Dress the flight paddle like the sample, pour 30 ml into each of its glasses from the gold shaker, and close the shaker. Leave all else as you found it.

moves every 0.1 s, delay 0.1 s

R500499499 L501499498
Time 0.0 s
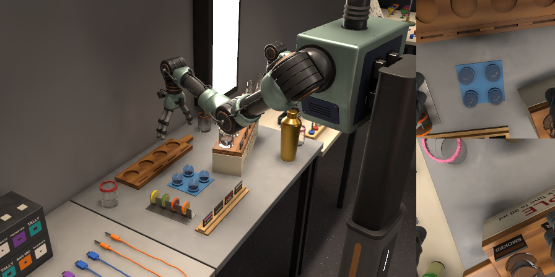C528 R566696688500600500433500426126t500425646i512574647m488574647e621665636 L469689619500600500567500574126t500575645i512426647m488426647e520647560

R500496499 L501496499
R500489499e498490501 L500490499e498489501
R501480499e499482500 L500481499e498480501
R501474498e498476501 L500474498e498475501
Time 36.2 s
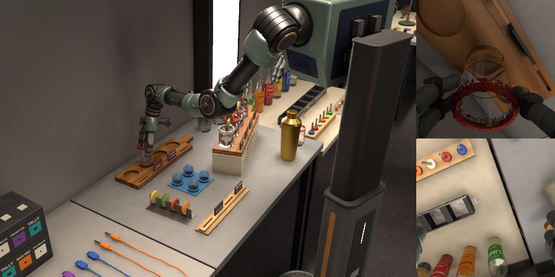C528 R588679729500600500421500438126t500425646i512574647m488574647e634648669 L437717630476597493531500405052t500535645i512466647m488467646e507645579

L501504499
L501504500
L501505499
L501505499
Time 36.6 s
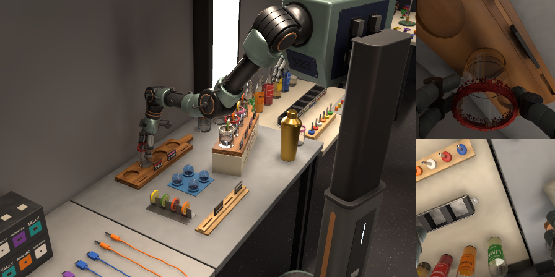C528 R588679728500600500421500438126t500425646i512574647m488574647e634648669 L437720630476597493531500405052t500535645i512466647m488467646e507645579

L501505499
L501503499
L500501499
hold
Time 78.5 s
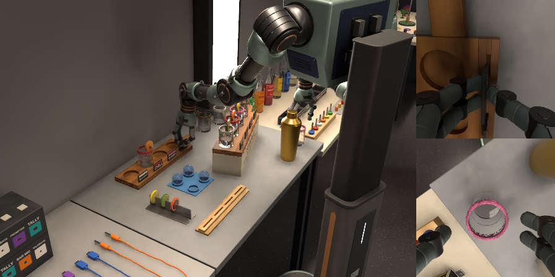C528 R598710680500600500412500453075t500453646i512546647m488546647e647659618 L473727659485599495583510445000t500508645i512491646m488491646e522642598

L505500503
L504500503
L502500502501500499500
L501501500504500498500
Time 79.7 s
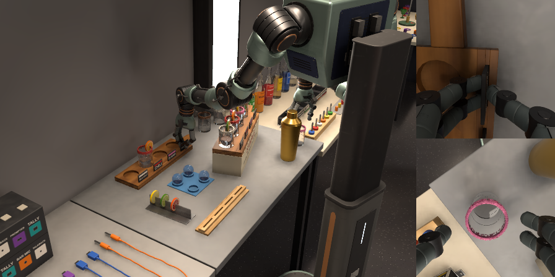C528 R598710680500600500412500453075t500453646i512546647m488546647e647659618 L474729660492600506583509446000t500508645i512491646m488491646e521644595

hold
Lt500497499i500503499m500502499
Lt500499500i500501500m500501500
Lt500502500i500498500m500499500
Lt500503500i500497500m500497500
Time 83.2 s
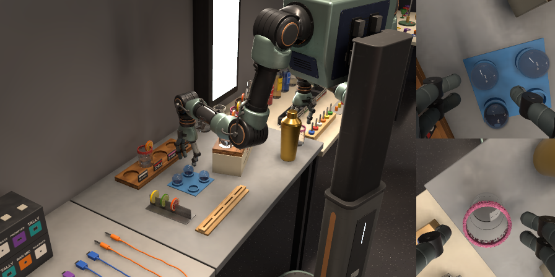C528 R597716681501600499412500453075t500453646i512546647m488546647e646659618 L480720616500600500563500423053t500536646i512465647m488465647e530658554

R501520499
R501512499
R501505499
hold
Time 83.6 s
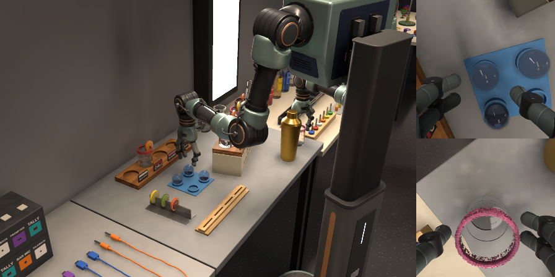C528 R597724681501600499412500453075t500453646i512546647m488546647e646659619 L480720617500600500563500423053t500536646i512465647m488465647e530658554

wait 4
R501499499
hold
R501499499
R501499499
hold
Rt500503500i500496500m500496500
Rt500511500i500488500m500488500
Rt500512500
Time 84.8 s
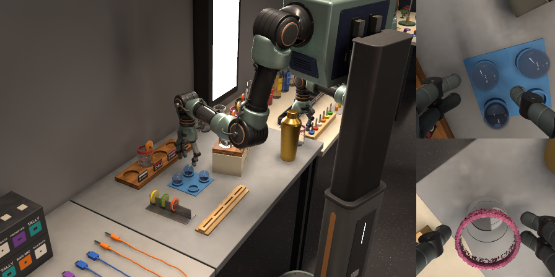C528 R597724681501600499412500453072t500455646i512544647m488544647e646659619 L480720617500600500563500423053t500536646i512465647m488465647e530658554

Rt500511500i500489500m500489500
Rt500503499i500497499m500497499
Rt500504499i500496499m500496499
Rt500505499
Rt500507499i500495500m500494500
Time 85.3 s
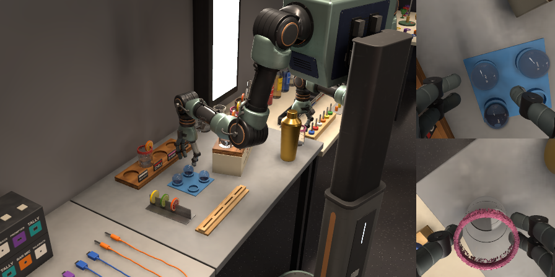C528 R597724681501600499412500453052t500465645i512534646m488534647e646659619 L480720617500600500563500423053t500536646i512465647m488465647e530658554

hold
Rt500507499i500494499m500494499
hold
R501498499i500495499
R501491499
R501483499
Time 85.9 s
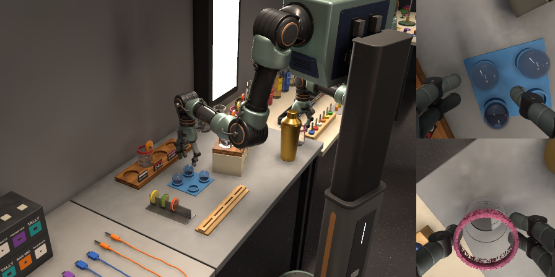C528 R598723681501600499412500453052t500465645i512533647m488534647e646659619 L480720617500600500563500423053t500536646i512465647m488465647e530658554

R500481500
R500482500
R500489500
R501495499
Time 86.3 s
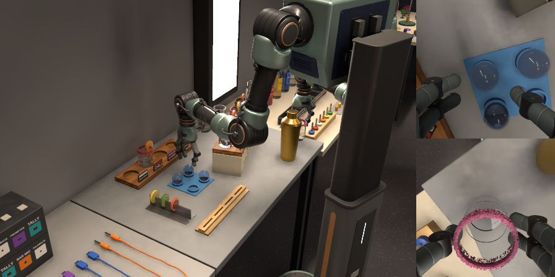C528 R597716681500600500412500453052t500465645i512533647m488534647e646659619 L480720617500600500563500423053t500536646i512465647m488465647e530658554

R501499499
hold
L501501499
L501509499500501500500
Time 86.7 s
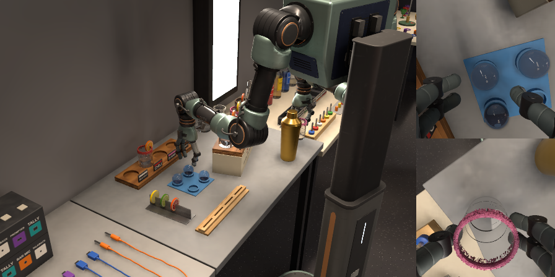C528 R597716681501600499412500453052t500465645i512533647m488534647e646659619 L480720617500600500563500423053t500536646i512465647m488465647e530658554

L501519498
L500523499
L500522499
L501517500
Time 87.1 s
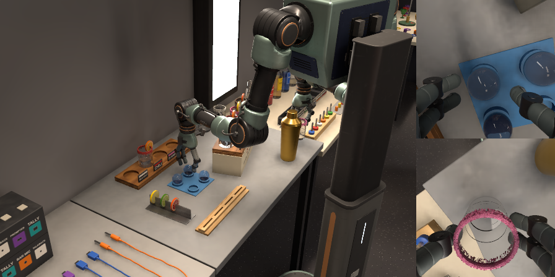C528 R597716681501600499412500453052t500465645i512533647m488534647e646659619 L480729616500600500563500422053t500536646i512465647m488465647e530658556

L501511500
L501505499
hold
L501499499
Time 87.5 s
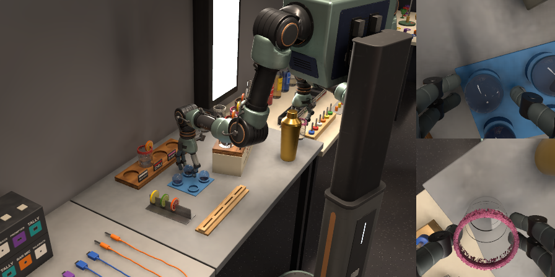C528 R597716681501600499412500453052t500465645i512533647m488534647e646659619 L480733616500600500563500422053t500536646i512465647m488465647e530658556

hold
Lt500495500i500504500m500504500
Lt500487500i500512500m500512500
Li500512500m500512500
Lt500497499i500503499m500503499
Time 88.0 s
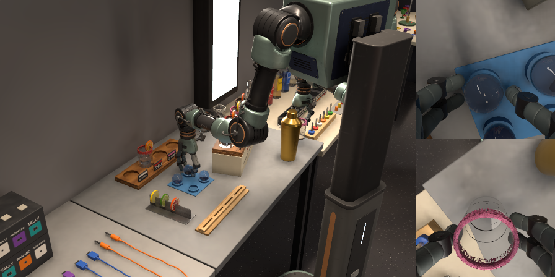C528 R597716681501600499412500453052t500465645i512533647m488534647e646659619 L480733616500600500563500422039t500528646i512472647m488471647e530658556

Lt500495498i500504499m500503499
Lt500493497i500505498
Lm500504499
Li500506499
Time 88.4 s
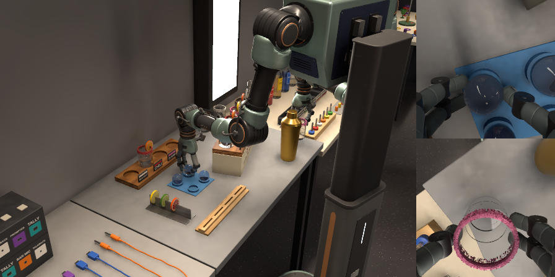C528 R597716681501600499412500453052t500465645i512533647m488534647e646659619 L480733616500600500563500422035t500526645i512473647m488473646e530658556

Lt500494499m500505499
hold
hold
R499492508501502501500 L501492499
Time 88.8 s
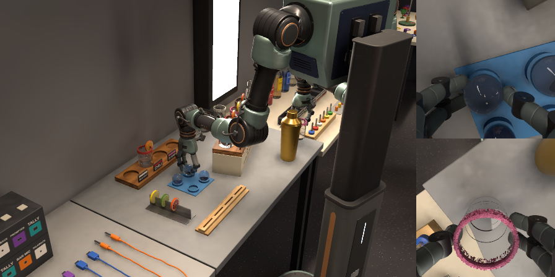C528 R597716681501600499412500453052t500465645i512533647m488534647e646659619 L480733616500600500563500422035t500526645i512474647m488474646e530658556

R497485517501504502500 L500484500
R494478528502506502500 L496475503
R492474535502508502500 L491470506
R491471539502508503500 L480471514
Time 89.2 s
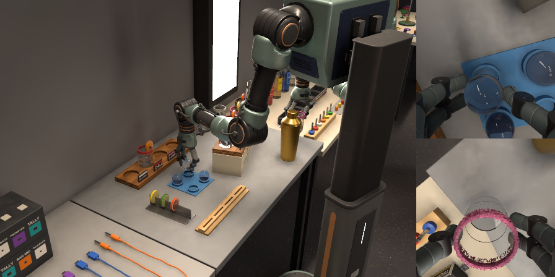C528 R595710690498600502409499459052t500465645i512533647m488534646e646660625 L479725617500600500563500422035t500526645i512474647m488474646e530658556

R491469540502508503500 L470475520
R491468541503509503500 L467478523499501500500
R490468541503509503500 L469481521
R491469540502509503500 L477485515
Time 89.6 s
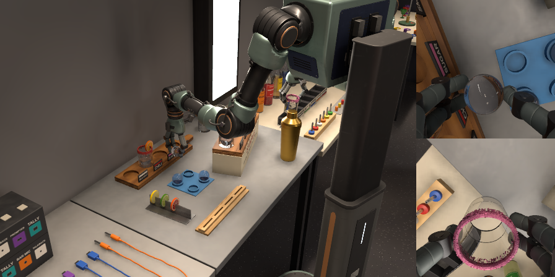C528 R590696709494600506404496473052t500465645i512533647m488534647e644657646 L465715627500600499562499422035t500526645i512474647m488474646e518654566

R491467540503509503500 L484489510
R492468539503508503500 L493494504500500501500
R491468539503508503500
R491470538503508503500
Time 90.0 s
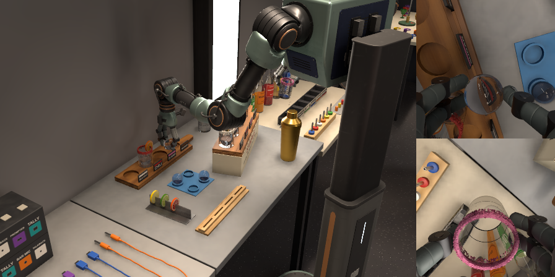C528 R587685724491599510402493483052t500465645i512533647m488534647e640653658 L461712630499600499562500422035t500526645i512474647m488474646e514652570

R492473534502508502500
R494479526502506502500
R496484518502504501500
R499491508
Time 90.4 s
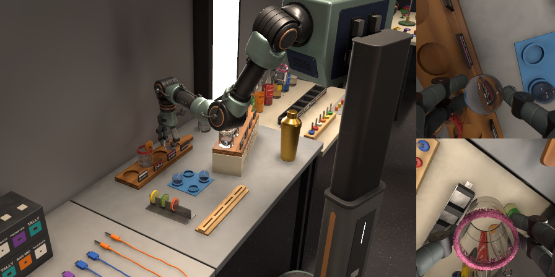C528 R583675738490599513401490493052t500465645i512533647m488534647e635647670 L461712630499600499562500422035t500526645i512474647m488474646e514652570

hold
hold
hold
hold
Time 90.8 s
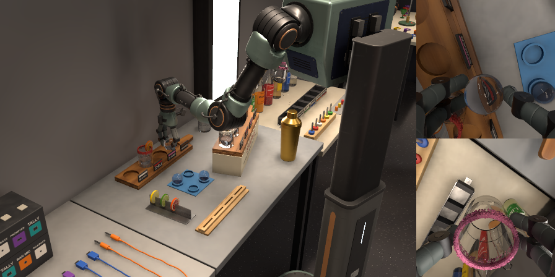C528 R583674739490598514401491494052t500465645i512533647m488534646e634646672 L461712629499600499562500422035t500526645i512474647m488474646e514652570

hold
B500501504
B500505515
B499510530
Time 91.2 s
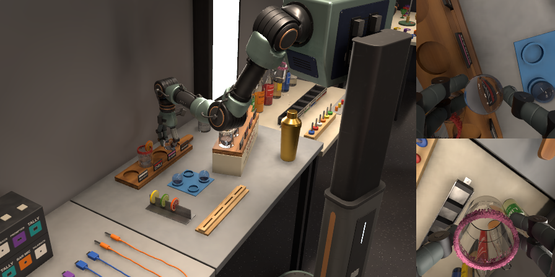C528 R580674739489599514401490492052t500465645i512533647m488534647e632646672 L460712627499600499563500423035t500526645i512474647m488474646e514652568

R498497497500500500500 L499500497 B497515545
B496519559
B496521567
B496523572
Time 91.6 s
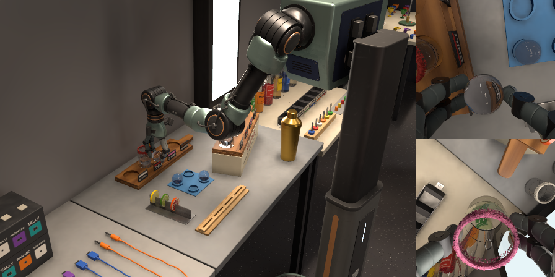C528 R550674727487599511403490476052t500465645i512533647m488534646e611646670 L449712598499600499575500433035t500526645i512474647m488474646e512652548

B496523573
B496521567
B496519560
B497515548
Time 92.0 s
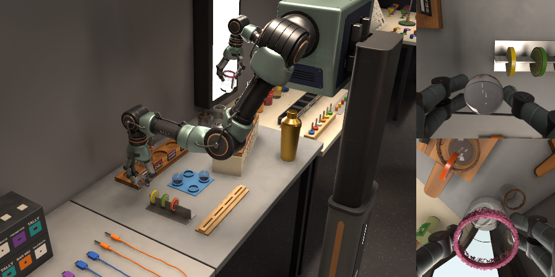C528 R515674706486599509410491458052t500465645i512533647m488534646e587646662 L441712560500600499586500450035t500526645i512474647m488474646e513652524

R503499501 B498510533
B499505518
B500503510
B502505517
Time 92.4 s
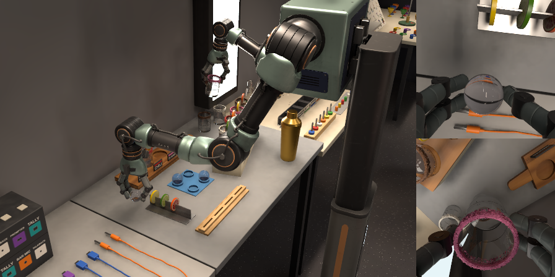C528 R504674698485599508413491452052t500465645i512533647m488534646e579645659 L441712546500600499590500456035t500526645i512474647m488474646e515652515

B504510533
B505515549
B505520562
B505522569
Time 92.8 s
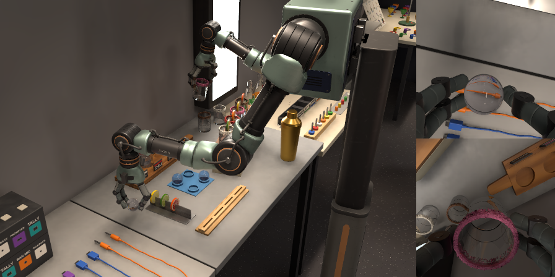C528 R483674682484599505420490441052t500465645i512533647m488534646e562645652 L440712524500600498595500468035t500526645i512474647m488474646e517652501

B506523571
B506522571
B505521568
B504518559
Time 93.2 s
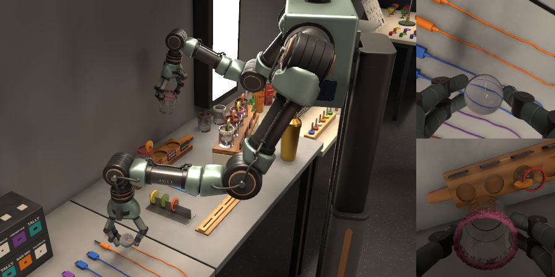C528 R457674652483599503432491427052t500465645i512533647m488534646e543646641 L443712488500600499599500485035t500526645i512474647m488474646e522652485

B504514545
B503509531
B501504516
hold
